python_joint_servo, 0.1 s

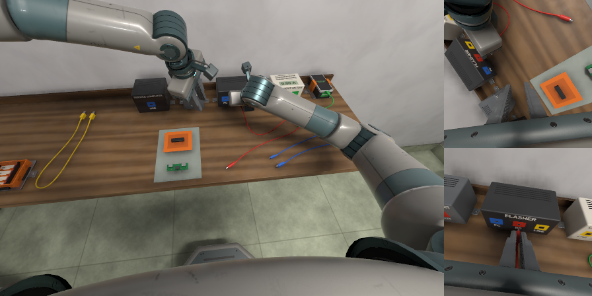R joints 53 31 -60 114 -156 91 63, 703 -143 57, 69 1 -73, 1 -100 0, 10. L joints 107 23 -108 112 -98 65 -25, 611 18 149, 31 -16 -94, -84 41 -35, 30. Torso joints 702. Base. Camera 128 -8 566, 57 -6 -82, -10 -100 0
right.servo_j([0.928, 0.546, -1.051, 1.993, -2.729, 1.581, 1.094])
right.gripper.move(0.010)
left.servo_j([1.870, 0.407, -1.878, 1.949, -1.717, 1.127, -0.436])
left.gripper.move(0.030)
torso.move(0.702)
base.move(0.000, 0.000, 0.000)

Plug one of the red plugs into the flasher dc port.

right.servo_j([0.935, 0.540, -1.049, 1.968, -2.720, 1.572, 1.084])
right.gripper.move(0.000)
